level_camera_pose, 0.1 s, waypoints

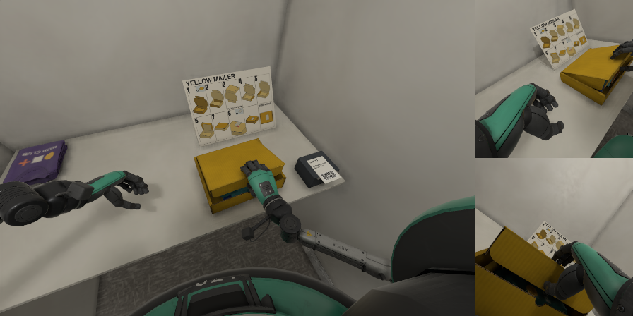R 36 506 335, -27 70 66, -28 -72 64, 43, tips 15 21 124, 21 79 125, 4 78 125, -12 85 122, -28 77 109. L -272 449 231, 38 93 -2, -4 -1 -100, 30, tips 15 -24 125, 21 -70 126, 4 -69 125, -12 -70 122, -27 -73 109. Base. Head -11 49. Camera 626, 0 76 64, 100 0 0
R509627334473570566472428564043t500500500i500500500m500500500r500500500l500500500 L432612308538593498496499400030t500500500i500500500m500500500r500500500l500500500 B500500500 E500500

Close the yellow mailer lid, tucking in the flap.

R509629334473569567472427563028t501505499i500499500m500497499r500501500l500501500 L432612308538592498497499400031i500499500r500498500 E500499
